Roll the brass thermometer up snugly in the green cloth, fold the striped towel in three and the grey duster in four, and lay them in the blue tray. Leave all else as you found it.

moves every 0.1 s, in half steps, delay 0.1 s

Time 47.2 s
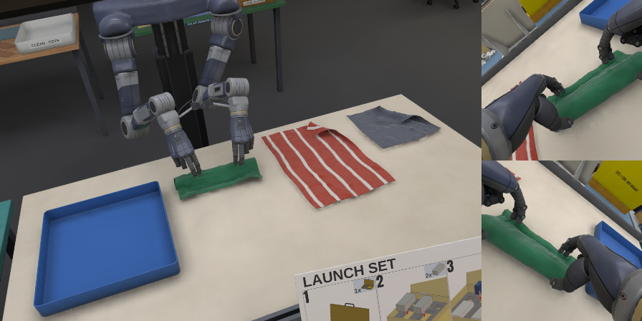C537 R442710525512599506536501407058t515510624i524583626m506584625r490540566l478539559e379703590 L479710535487599500484498599058t515490624i524417626m506416625r490459566l479461560e449695619

R501564501 L500564500
R500550503 L501548501
R500528503 L500526503
L500508503
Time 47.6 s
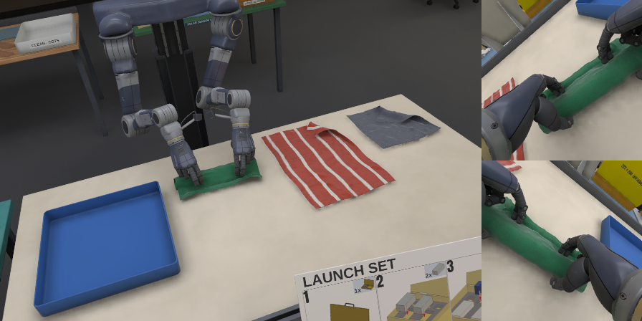C537 R442722525512599506536502407058t515510624i524583626m506584625r490540566l478539559e377706597 L479722535487599500485498599058t515490624i524417626m506416625r490459566l479461560e452699625

hold
hold
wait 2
R500498500
hold
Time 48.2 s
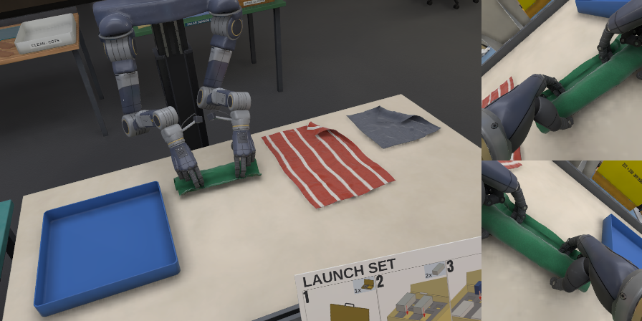C537 R442723525512599506536502407058t515510624i524583626m506584625r490540566l478539559e377706598 L479723535487599500485498599058t515490624i524417626m506416625r490459566l479461560e452700625

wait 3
Rt500509501i500492500m500492500 L499500501t500492500i500508500m500508500
R499500501t500513501i500488500m500488500 L499502501t500488500i500512500m500512500
R499502501t500512500i500488500m500488500 Lt500488500i500512500m500512500
Rt500511500i500487500m500488500 L501502501t500489500i500513500m500512500
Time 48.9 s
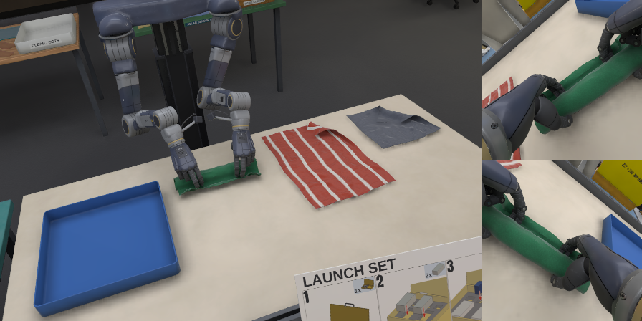C537 R442723525512599506536501407045t515517625i524577626m506577625r490540566l478539559e377706598 L479724535487599500485498599046t515484625i524423626m506423625r490459566l479461560e452700625

R500502503t500511500i500487500m500488500 Lt500490500i500512500m500512500
Ri499492500m500490500 L501502501t500489500i500508499m500507500
R500502503t500509498i499492498m500496499 Lt500499499i499504499m500506500
Rt501520495i498486496m500491496r500500497l501500498 Lt500491498i499509498m500504499
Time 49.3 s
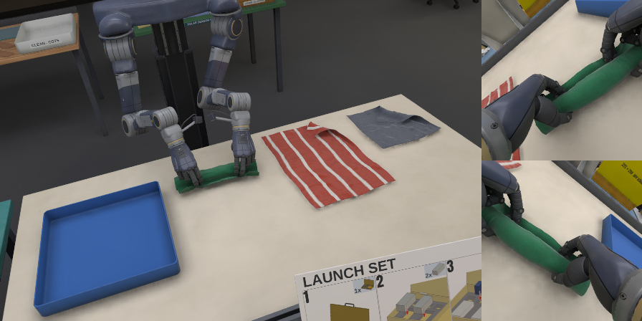C537 R442724525512599506536501407033t515520626i525569627m506567626r490540566l478539559e377706598 L479724534487599500485498599032t515480626i525431627m507434626r490459566l479461560e452700626

Rt501526492i498483495m500488495 L500502503t501484496i498512497m500507497r500500498l500500498
Rt501526493i498484496l501500497 Lt502477495i498514497m499509497r500500497
Rr500500497 Lt502475494i498515496m499510496l501500497
Rl501500498 Lr500500497
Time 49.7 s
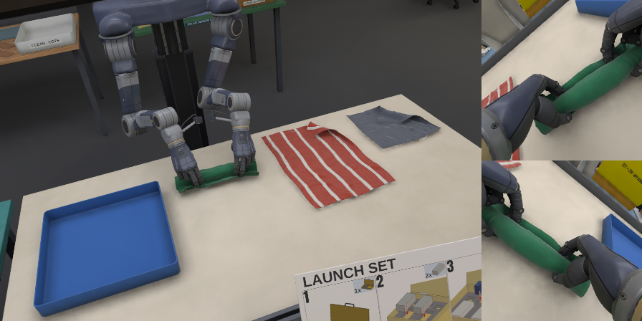C537 R442724525512599506536501407030t516521625i525568626m507566625r490540563l479539557e377706598 L479724534487599500485498599031t515480625i524433626m507435625r490459564l479461558e452700626

Rr500500497l500500498 Lr500500497l501499498
Rr500500497l500500498 Ll500500498
Rl500500498 Lr500500497l500500498
Rr500501497l500501498 Ll500500498
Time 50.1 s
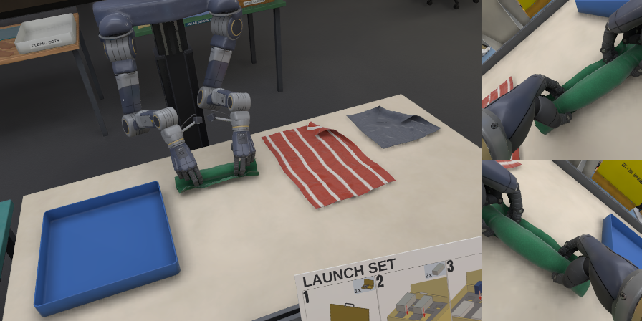C537 R442724525512599506536501407030t516522625i525568626m507566625r490540559l479539554e377706598 L479724535487599500485498599031t515480625i525433626m506435625r490460560l479460555e452700626

Rl500501498 Lr500499497l500499498
Rr500501498 Ll500499498
R500498503r500501498l500501498 L501498504r499499498l500499498
R498486510 L498484510r499499498l500499498
R496468517r500501499l500501499 L496468517
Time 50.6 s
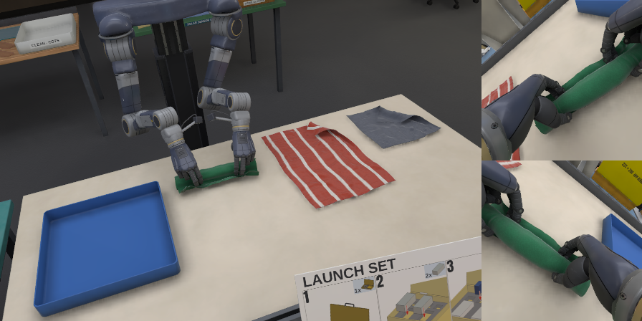C537 R442724525512599506536502407030t516522625i525568626m507566625r490541557l478541551e377706598 L479724535487599500485498599031t515480625i525433626m506435625r490459557l479459552e452700626

R493448525500500500500r500502499e498496486 L493448525r500499499e489494497
R492434532e498494480 L492434532r500499499e485492492
R492434532 L492436532e485490489
R493446528 L493446528
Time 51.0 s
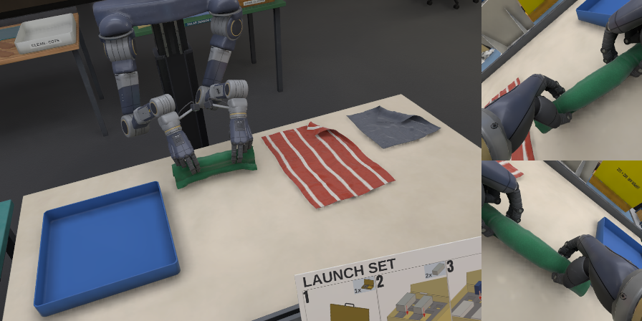C537 R440712531512599506535501407030t516522625i525568626m507566626r490543555l478542551e377705596 L478712541487599500484498599030t515480625i525433626m506435625r490458556l478458551e451699626

R495470515 L496468517
hold
hold
R501498501
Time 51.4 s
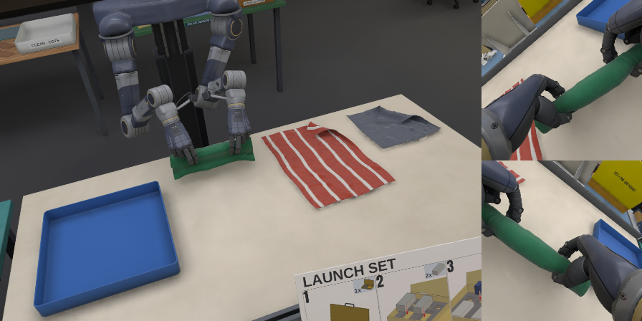C537 R439707533512599506536502407030t516522625i525568626m507566626r490543555l478542551e378705594 L477707543487599500484498599030t515480625i525433626m506435625r490457556l478458551e449698624

hold
R500498503
R499500501 L500500500
R503516489 L503516489
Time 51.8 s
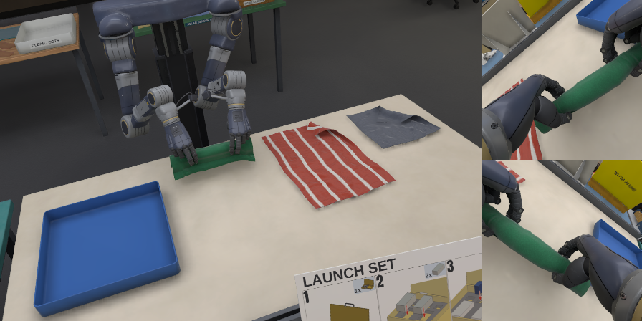C537 R440707533512599506536502407030t516522625i525568626m507566626r490543555l478542551e378705594 L477707543487599500485498599030t515480625i525433626m506435625r490457556l478458551e449698624

R508536473 L508534473
R513544458 L513544458
R514544447 L515544448
R514538441 L515540443
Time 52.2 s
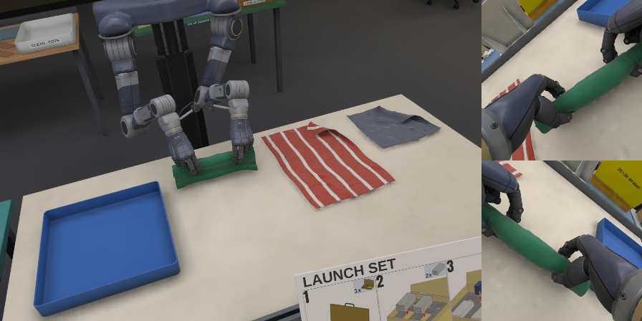C537 R442715526512599507536502407030t516522625i525568626m507566626r490543555l478542551e378704594 L479715536486599500485497599030t515480625i525433626m506435625r490457556l478458551e450698623

R515532437 L517532438
R517524436 L517524436e502474449
R517516436 L518516434e505470446
R516510447 L516510447e510474455
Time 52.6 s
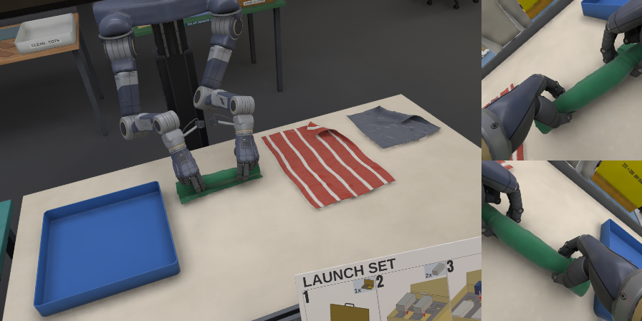C537 R445722512512599507536502407030t516522625i525568626m507566626r490543555l478542551e379702586 L482722522486599501485497599030t516480625i525433626m506435625r490457556l478458551e451694613

R511508462 L511508462e510482469
R506504480 L506504480
hold
hold
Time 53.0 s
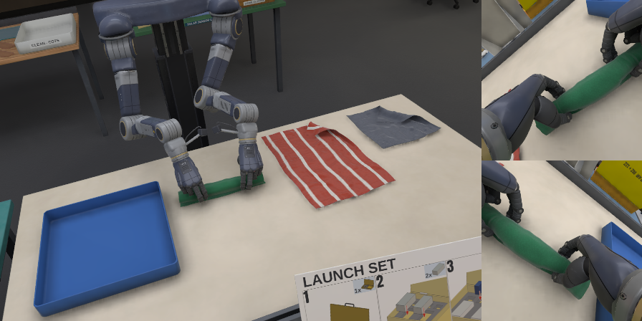C537 R447724504512599507536502407030t516522625i525568626m507565626r490543555l478542551e381698580 L485724514486599500485498599030t515480625i525433626m506435625r490457556l478458551e453689606

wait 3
Rt501523494i498486496m499490496r500500501 Lt501477495i498513497m500508497r500499500
Rt500514497i498494498m499497498r500498504l500500502 Lt500486497i498506498m500502498r500501502l500501501
Rt500502499i499504499m499506500r500496505l501497505 Lt500497499i499496499m500493500r500502506l501502506
Rt499496499i499508499m500511500r500498508l500499506 Lt500503500i499491499m500489500r500502509l501502505
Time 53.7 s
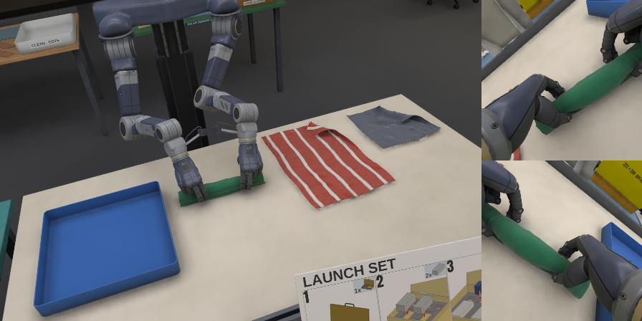C537 R447724504512599506536502407030t516522625i525568626m507566625r490543557l478542551e381698580 L485724514487599500485498599031t515480625i525433627m507435625r490457556l478459551e453690606

Rt499494499i500508499m500511500r500499506l501499504 Lt500505500i500492499m500489500l500501504
Rt499494500i500506500m500507500l500500502 Lt499506500i500493499m500493500l500500502
Rt500497500i500502500m500502500r500500502l500500502 Lt500502500i500498500m500498500r500500502l500500502
Rt500500501m500499500r500500502l500500502
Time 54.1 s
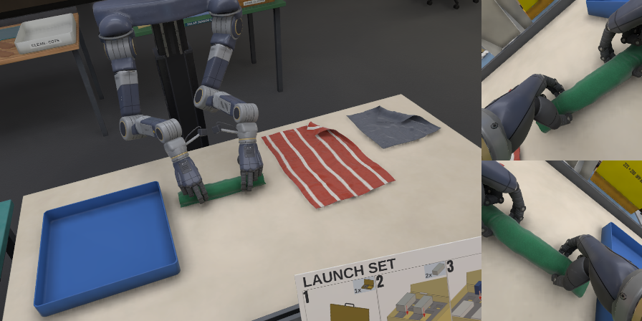C537 R447724504512599506536502407044t515517624i524577625m506577625r490540564l478540557e381698580 L485724514487599500485498599044t515483625i524424625m507423625r490459565l478461557e453690606

Rt500501500 Ll500500502
Ri500499500 Li500501500
R500496503 L500498503
Rl501499501 L500496503l501500501
R500492503 L500490503
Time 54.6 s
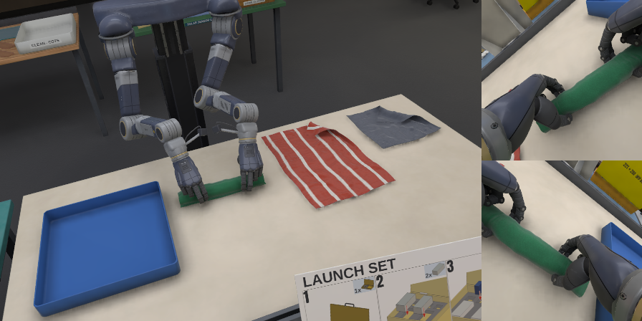C537 R447723505512599506536502407044t515517624i524576625m506576625r490540566l478540559e381698580 L485724514487599500485498599045t515483625i524424625m506423625r490460566l478461559e453689606

R500478503 L499478501
R500460503 L499462501
R500444503 L500444503
R498438507 L500436508
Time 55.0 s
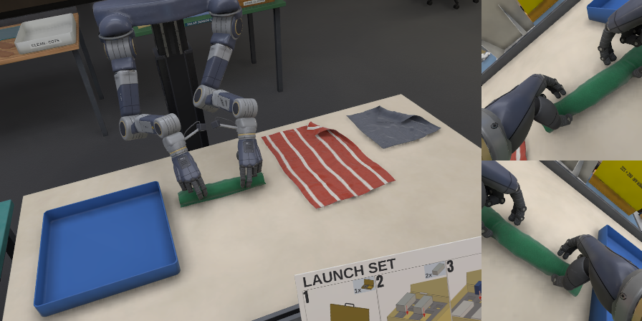C537 R447717505512599506536502407044t515517624i524576625m506576625r490540566l479539560e381698579 L484717514487599500485498599044t515483625i524424625m506423625r490460566l479461560e453688605

R498440513 L497440514
R498454515 L495454515
R498476510 L498476510
hold
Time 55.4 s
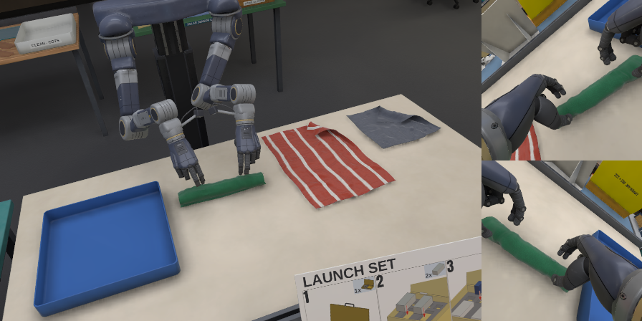C537 R447706507512599506536501407044t515517624i524576625m506576625r490540566l479539560e382695575 L484706517487599500485498599044t515483625i524424625m506423625r490460566l479461560e451686603

hold
hold
hold
R498496477498502504500t500501500i500499500m500499500 L518496487499494496500t500499500i500501500m500501500e501486486
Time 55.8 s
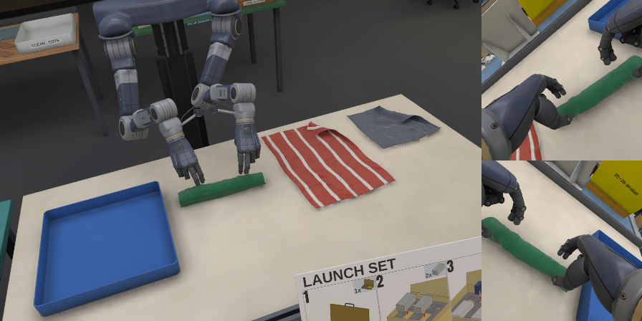C537 R447706507512599506536502407044t515517624i524576625m506576625r490540566l479539560e383695575 L484706517487599500485498599044t515483625i524424625m506423625r490460566l479461560e451685602

R498494450497502508500 L535496470500488492500
R501494431494502511500 L547496457502484487500
R500496424492504512500e513458452 L553496451501482486500
R499494431494504511500e512458457 L550492457499484487500
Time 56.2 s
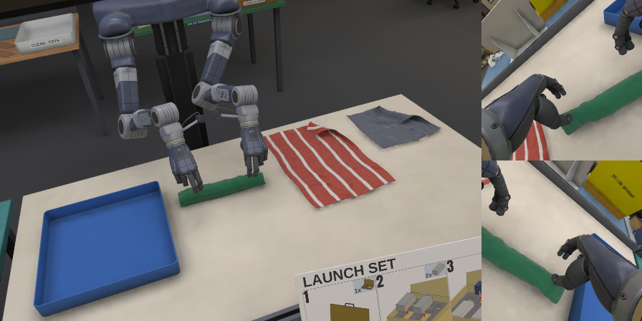C537 R446705495505600504534502406042t515518624i524575625m506575625r490540566l479539560e385690569 L492706509494600500475498597043t515482625i524425625m506424625r490460566l479461560e453682598

R498492445494502508500 L540492466500488489500
R500494470 L522496483499492493500
L507498496
R500498503497502500500
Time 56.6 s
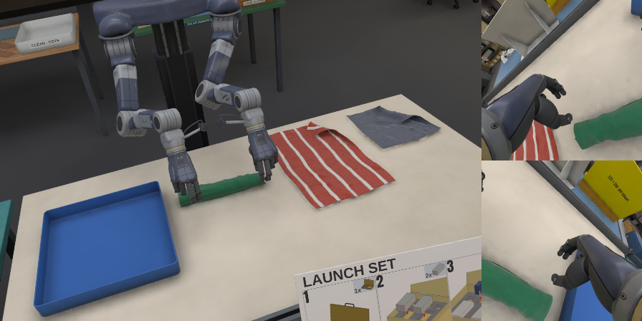C537 R446705484500600501533501406042t515518624i524575625m506575625r490540566l479539560e387683562 L500705502500600500468500595043t515482625i524425625m506424625r490460566l479461560e457677592

L500498503500500500500
hold
hold
B500505500
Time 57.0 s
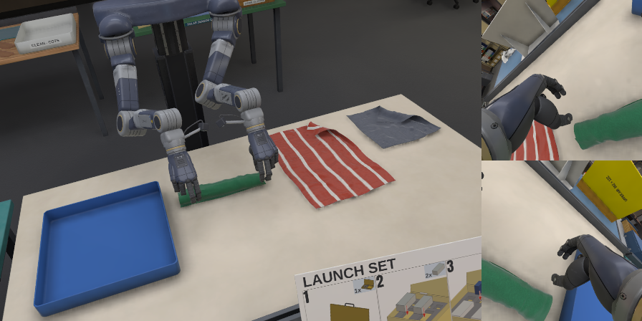C537 R446705484500600500532500405042t515518624i524575625m506575625r490540566l479539560e387683562 L500705502500600500468500595043t515482625i524425625m506424625r490460566l479461560e457677592

B499514500
R503498503 B498525500
B497535500
B497544499
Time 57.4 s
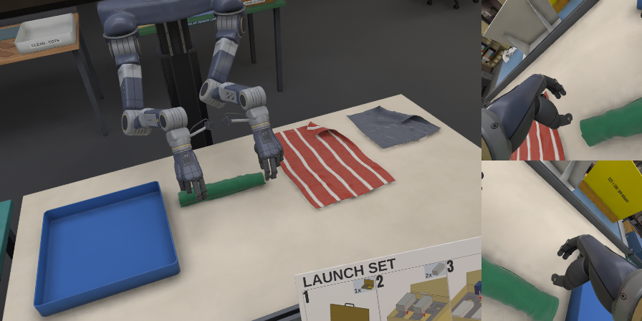C537 R452705487501600500532500405042t515518624i524575625m506575625r490540566l479539560e392683564 L506705505501600500468500595043t515482625i524425625m506424625r490460566l479461560e463678594

B497551499
B496556499
B496561500
B496564500
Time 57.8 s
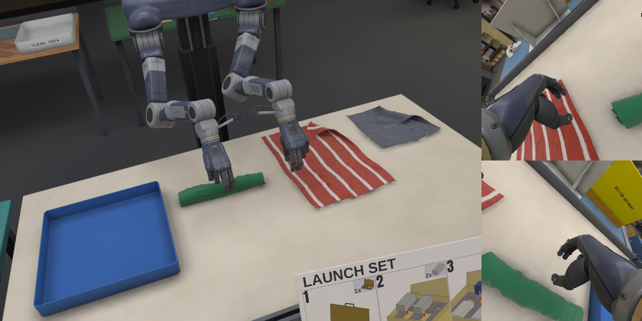C537 R474705495500600500532500405042t515518624i524575625m506575625r490540566l479539560e412683572 L528705514500600500468500595043t515482625i524425625m506424625r490460566l479461560e483678602

B495566499
B495566499
B495565500
B496562500
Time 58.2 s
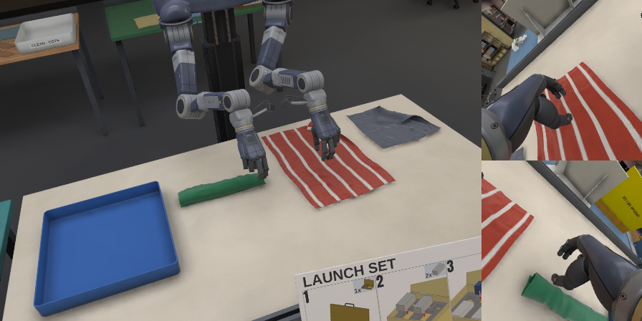C537 R501705506500600500532500405042t515518624i524575625m506575625r490540566l479539560e439683583 L555705524500600500468500595043t515482625i524425625m506424625r490460566l479461560e510678613

B496557499
B497551499
L496498501 B497544500
B497535500
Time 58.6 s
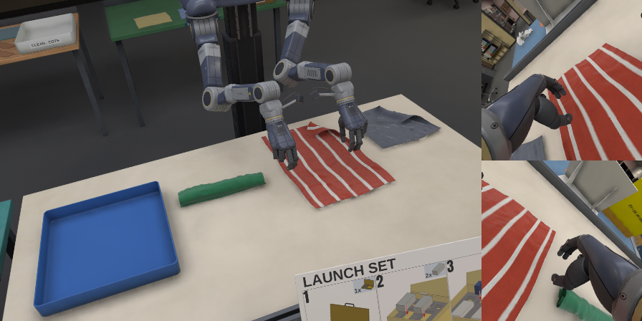C537 R524705515500600500531500405042t515518624i524575625m506575625r490540566l479539560e463683592 L578705533500600500468500595043t515482625i524425625m506424625r490460566l479461560e534677622

B498526500
B499516500
hold
hold
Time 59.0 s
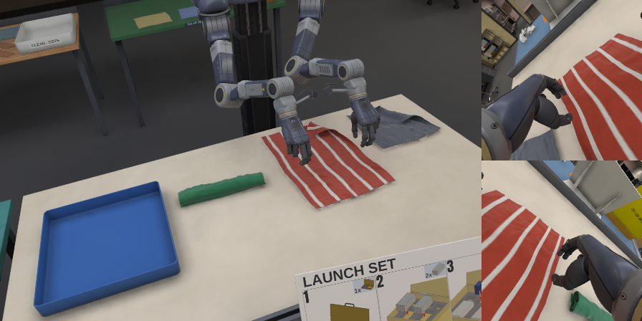C537 R534705519500600500531500405042t515518624i524575625m506575625r490540566l479539560e474683597 L587705537500600500468500595043t515482625i524425625m506424625r490460566l479461560e545678627

hold
hold
hold
hold
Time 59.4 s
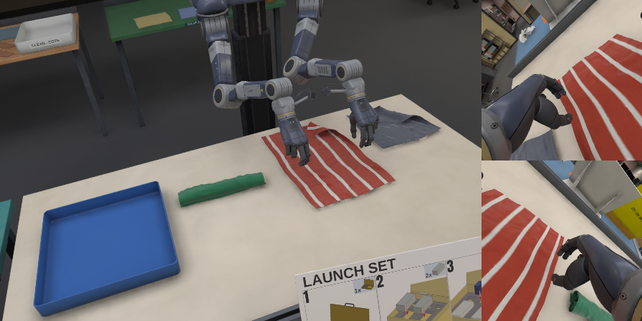C537 R532705519500600500531500405042t515518624i524575625m506575625r490540566l479539560e474683597 L586705537500600500468500595043t515482625i524425625m506424625r490460566l479461560e545678627

hold
hold
hold
R503528500500498500500 L501528504500498500500
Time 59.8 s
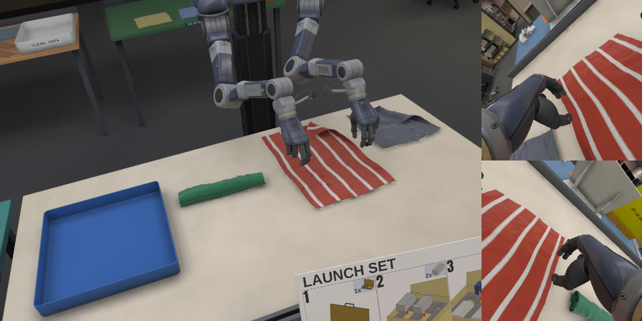C537 R533705519500600500531500405042t515518624i524575625m506575625r490540566l479539560e474683597 L587705537500600500468500595043t515482625i524425625m506424625r490460566l479461560e545678627

R509558498501496501500 L505558506
R510576499 L507576507501498501500
R507576499500498500500 L505576506501496501500
R503562500501498499500 L503560506
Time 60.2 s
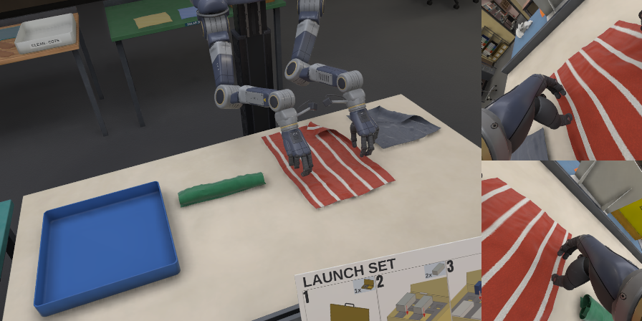C537 R534718518499600501533501406042t515518624i524575625m506575625r490540566l479539560e475685599 L588718538499600501467499594043t515482625i524425625m506424625r490460566l479461560e546681630

R501538501 L500540503
R500518503 L500520503
hold
R500508503501500501500
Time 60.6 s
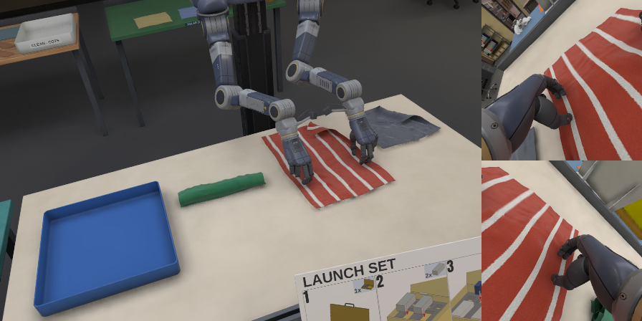C537 R535724518500600500534500406041t515518624i524575625m506575625r490540566l479539560e475687601 L588724538500600500466500594042t515482625i524425625m506424625r490460566l479461560e547684632

hold
Rt500504500i500496500m500497500 Lt500496500i500504500m500504500
Rm500496500 Lt500495500i500505500m500505500
Rt500505500i500495500m500496500
Rt500504500i500496500m500496500 Lt500495500i500505500m500504500
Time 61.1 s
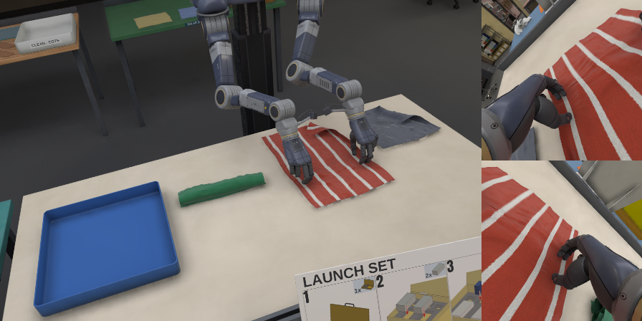C537 R535724518500600500534500406036t515520624i524572625m506572625r490540566l479539560e475687601 L588724538499600500466500594037t515479625i524428625m506428625r490460566l479461560e548684632

Rt500504500i500496500m500496500 Lt500495500i500505500m500504500
Rt500504500i500496500m500496500 Lt500495500i500505500m500504500
Rt500505500i500496500m500496500 Lt500494499i500505500m500504500
Rt500505500i500496500m500496500 Lt500494499i500505500m500504500
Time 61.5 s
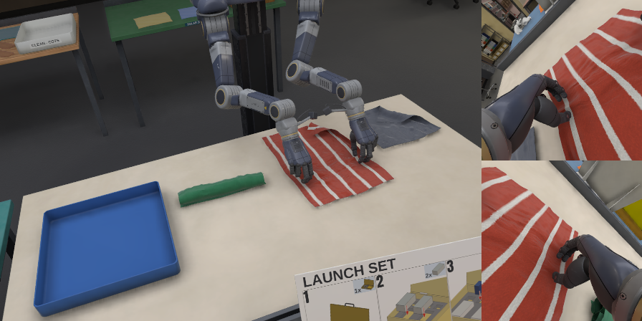C537 R535724518500600501534500406029t515523624i524568625m506568625r490540566l479539560e475687601 L588724538499600500466500594028t515476625i524433625m506433625r490460566l479461560e548684632

Rt500505500i500496500m500496500 Lt500494500i500505500m500504500
Rt500506500i500496500m500496500 Li500505500m500504500
Ri500496500m500496500 Lt500496500i500505500m500504500
Rt501506499i500496500m500496500 Lt500495500i500505500m500504500
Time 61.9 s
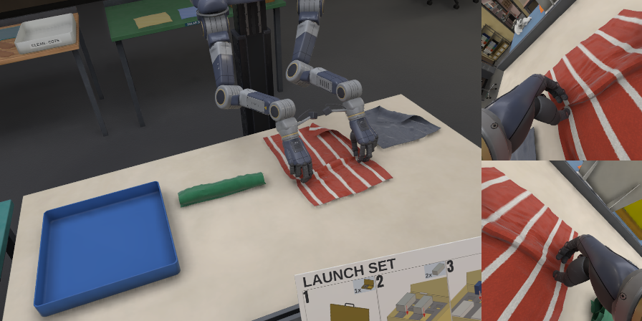C537 R535724518500600501534501406021t514527625i524564625m506563625r490540566l479539560e475687601 L588724538499600500466500594017t515470625i524439625m506437625r490460566l479461560e548684632

Rt501507499i500495500m500496500 Lt500495500i500505500m500504500
Ri500495500m500495500 Lt500495500i500505500m500504500
Ri500495500m500495500 Lt500494500i500505500m500504500
Rt500504500i500495500m500495500 Lt500494500i500505500m500505500
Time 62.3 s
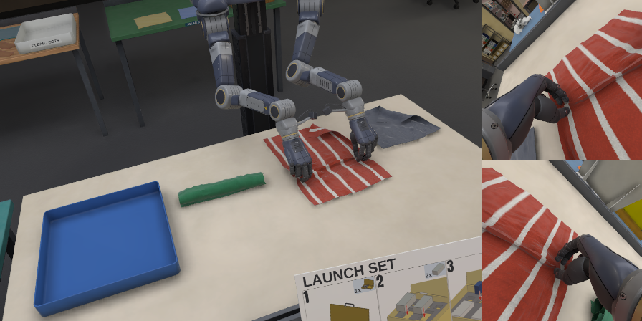C537 R535724518500600500534500406011t515533624i524559625m506558625r490540566l479539560e475687601 L588724538499600500466500594008t515466625i524444626m506442625r490460566l479461560e548684632

Rt499503500i500495500m500495500 Lt500493499i500506499m500505500
Rt499504500i500495500m500495500 Lt500492499i500506499m500505500
Rt500505500i500494500m500495500 Lt500494499i499506499m500505500
Rt500506500i500494500m500495500 Lt500496499i499505499m500505500
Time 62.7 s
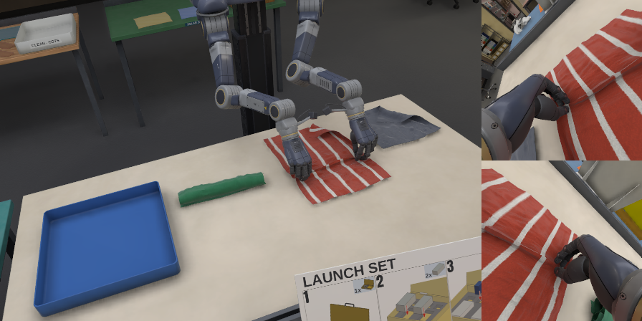C537 R535724518500600500534500406004t515534625i524554626m506553626r490540566l479539560e475687601 L588724538499600500466499594001t515464626i525449626m507447625r490460566l479461560e548684632

Rt500507500i499493499m500494500 Lm500506500
Rt501507498i499495498m500497498 Lt501488497m499503498l500500499
Rt501513496i497492497m499494497r500500498l500500498 Lt502482495i497506498m499505497r500500497l500500497
Rt502519494i497491497m499492496r500500497 Lt502477493i497508497m499506496
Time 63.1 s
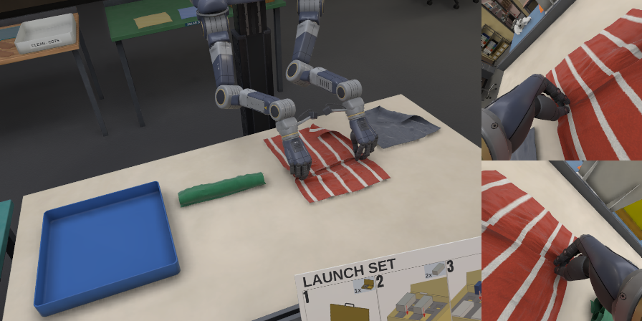C537 R535724518500600501534501406000t515537625i523547624m506549625r490540566l479539560e475687601 L588724538499600500466500594000t515465626i525451625m506450626r490460566l479461559e548684632

Rt502517494l501500497 Lr500500497
Rr500500497 Lm499507496r500500497l501499498
Rr500500497l501501497 Ll501499498
Rm499494497 Lr500500497l501499498
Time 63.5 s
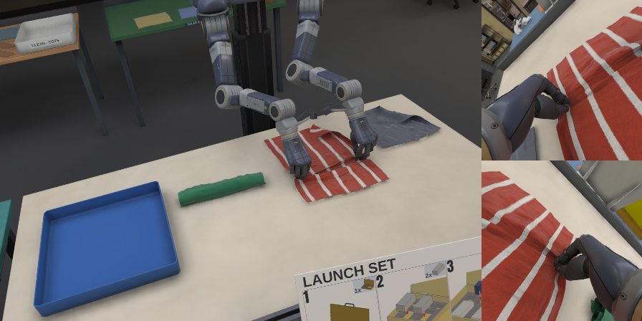C537 R535724518500600501534501406000t515541624i523546624m506547625r490540563l479539557e475687601 L587724538499600500466499594000t515462625i524451625m506450625r490460562l479460556e548684632

Rr500500497l500500498 Lr500500497l500500498
Rr500500497l500500498 Ll500500498
Rl500500498 Lr500499497l500500498
Rr500501497l500501498 Ll500499498
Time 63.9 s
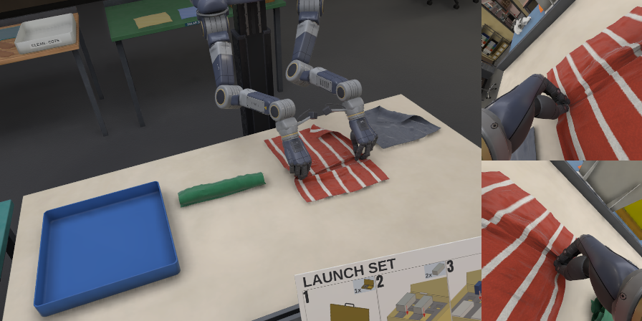C537 R535724518500600501534501406000t515541624i523546624m506547625r491540559l479540554e475687601 L587724538499600500466499594000t515461625i525451625m506450625r490460559l479460553e548684632

hold
Rl500501499 Lr499499499l500499499
Rr499501499l500501499 Ll500499499
Lr499499499
Rr499501499l500501499 Lr500499499
Rr500501499
Rr500502499
hold
Lr500499500
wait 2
R497490503496500498500 L500492503497500497500
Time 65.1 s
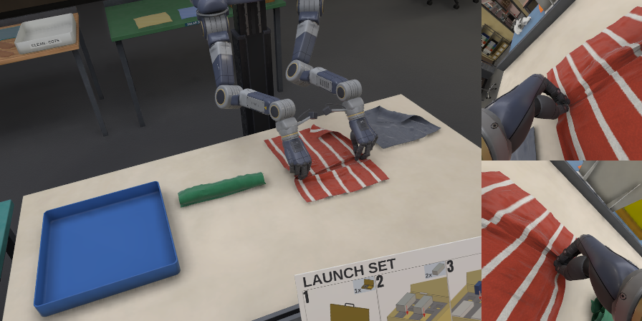C537 R535724518500600501534501406000t515541624i523546624m506547625r490543556l478542551e475687601 L587724538499600500466499594000t515461625i525451625m506450625r490457556l478458551e548684632

R497472503489500497500 L501472504490500495500
R498446504480500494500 L501446504482500492500e481508518
R497432508478500493500 L497430508478502491500e479508519
R497432508479500492500 L497434508479500492500e485510516
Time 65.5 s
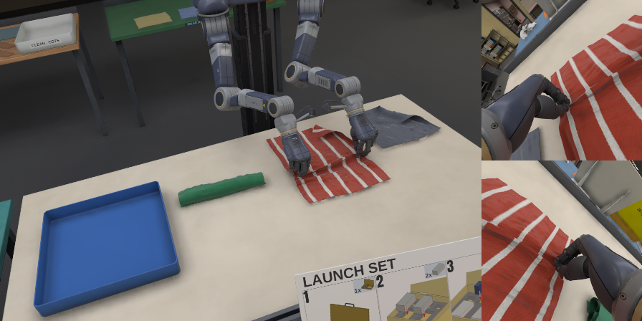C537 R535719518503600493534493406000t515542624i524547625m505546625r490543556l478542551e473689603 L588719538503600493466507594000t515461625i525451625m506449625r490457556l478458551e545686634

R500446506482500492500 L500446506482500495500e490508512
R501470501t501512496i498497498m500498497 L500470503489500497500
R501492501497500500500
Rt501509497i499498499m500499498
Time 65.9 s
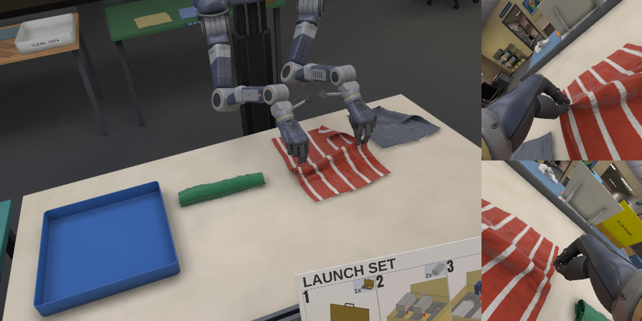C537 R534707518507598481533479408000t515542624i524548625m506547625r490543556l478542551e471691605 L587707538507598480467521592000t515461625i525451625m506449625r490457556l478458551e542688638

Rt501502499i500499500m500501500
R500498503t501501499i500499500r500499502l500499502
R501502501501500501500m500501500
R513522493513500505500t500498500i500504501m500504501r500498503l501498502 L501500501501500501500
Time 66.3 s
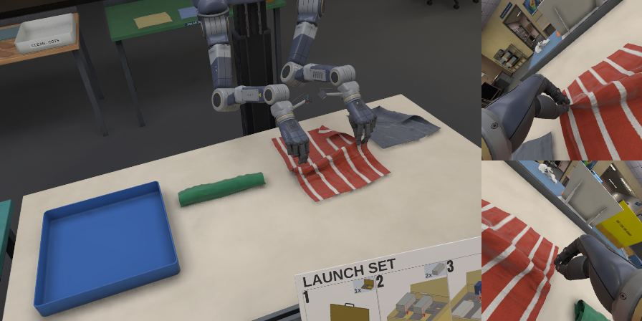C537 R534707518507598480533479408000t515542624i524550626m506549624r490543556l478542551e471691605 L588707538507598480467521592000t515461625i525451625m506449625r490457556l478458551e542688638

R526544484524500508500t500491500i502509500m500511501r500497504l501498503 L501502499
R530556483525500510500t500487501i502513501m500513501r500499506l500500504 L503502497503500500500
R526558487521500508500i500511500m500512501l500499504 L501502499503500500500
R513550493514500503500m500507500r500500504 L499502501504500502500
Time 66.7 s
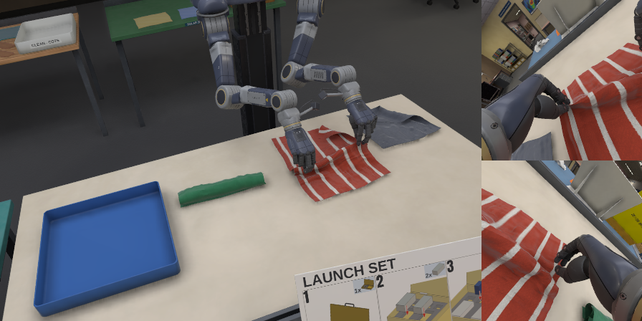C537 R539716516502600495534494406007t515535624i525557626m506558625r490540561l479539555e477685599 L588708538507598482466520592000t515461625i525451625m506449625r490457556l478458551e543687637

R503538497i498503499m501502500r500500502l500500502 L500502500
R502522487501500501500i499501499r500500502l501500502 L502506493504500502500
R505506473 L505512485507500502500
R504504463m500501500r500500501 L508516479508500503500
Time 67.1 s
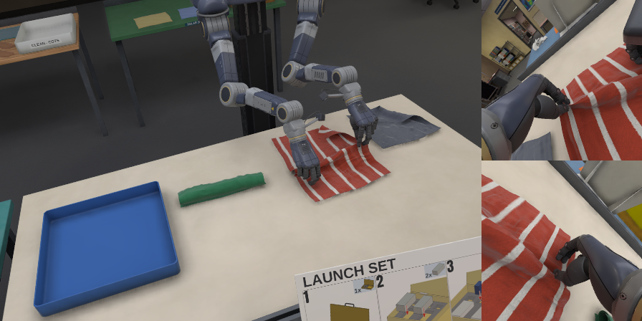C537 R541724513500600501534501406019t515529624i523563625m506563625r490540565l478539558e481681597 L588709537506599485466517593000t515461625i525451625m506449625r490457556l478458551e543686635

R504504461l500500501 L508516479508500503500
R504504463t499501500i500502501 L508514479508500503500
R503504468m500502501 L508512482508500503500
R499504482i501503501 L502508490
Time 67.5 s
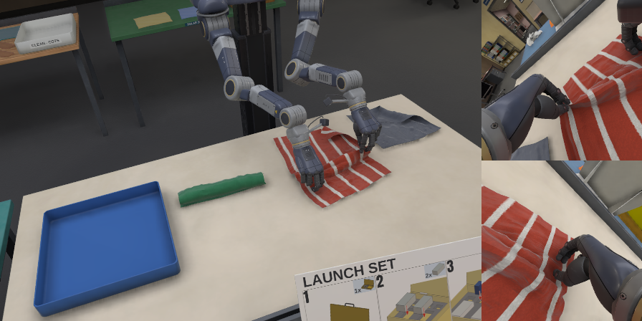C537 R542724505499600502534502406019t515529624i523563625m506564625r490540566l479539559e486673592 L590712532504600491466509594000t515461625i525451625m506449625r490457556l478458551e547681629

R499504496
Ri501504501 L500498503
hold
hold
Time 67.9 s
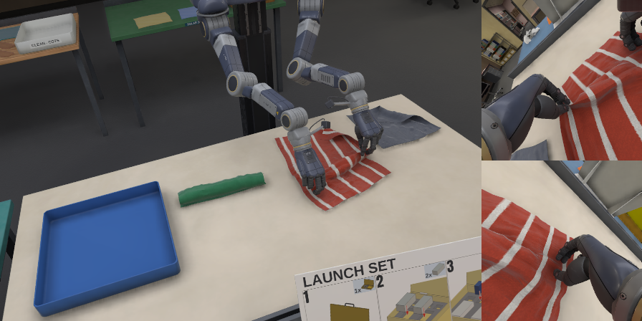C537 R543724502500600501534501406019t515529624i524563625m506564625r490540566l479539560e489669590 L590713531503600493466507594000t515461625i525451625m506449625r490457556l478458551e548680628

Ri500504501
R497498506t500494500i500510501m500508501
R494480508499500499500t500486499i500519500m499516500
R494460514t500488500i500518500m499517500 L499500501
